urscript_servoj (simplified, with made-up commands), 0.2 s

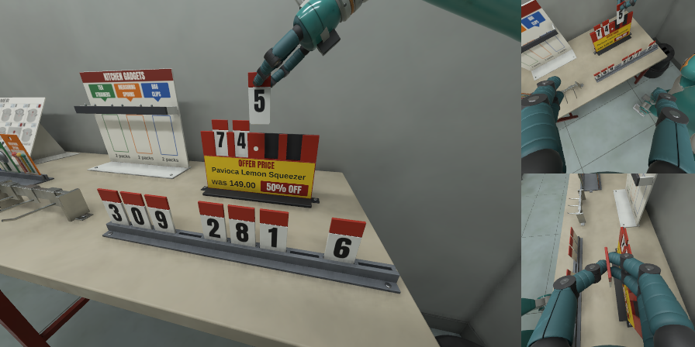R joints 74 45 -30 92 88 -73 72, 574 -40 1092, 28 71 -65, 94 -35 2, 0, tips 0 -8 145, 12 6 147, -12 8 146. L joints 34 93 47 118 -55 104 -85, 293 319 1282, 50 -41 -76, -74 -66 -13, 126, tips 0 75 145, 12 -74 147, -12 -74 147. Torso joints 468. Base. Head -5 23. Camera 200 -7 1054, 92 -7 -39, -8 -100 0
right: servoj([1.2893, 0.7868, -0.5171, 1.5998, 1.5273, -1.2728, 1.2570])
right: rq_move(255)
right: set_thumb([0.000, -0.008, 0.145])
right: set_index([0.012, 0.006, 0.147])
right: set_middle([-0.012, 0.008, 0.146])
left: servoj([0.5933, 1.6166, 0.8233, 2.0530, -0.9672, 1.8188, -1.4904])
left: rq_move(0)
left: set_thumb([0.000, 0.075, 0.145])
left: set_index([0.012, -0.074, 0.147])
left: set_middle([-0.012, -0.074, 0.147])
set_torso([0.468])
set_base([0.000, 0.000, 0.0000])
set_head([-0.0799, 0.3999])

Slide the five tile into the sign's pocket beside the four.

right: servoj([1.3360, 0.7852, -0.4960, 1.4315, 1.5788, -1.3142, 1.1201])
right: set_thumb([0.000, 0.016, 0.130])
right: set_index([0.012, -0.014, 0.136])
right: set_middle([-0.012, -0.012, 0.137])
left: servoj([0.5930, 1.6161, 0.8231, 2.0521, -0.9679, 1.8196, -1.4915])
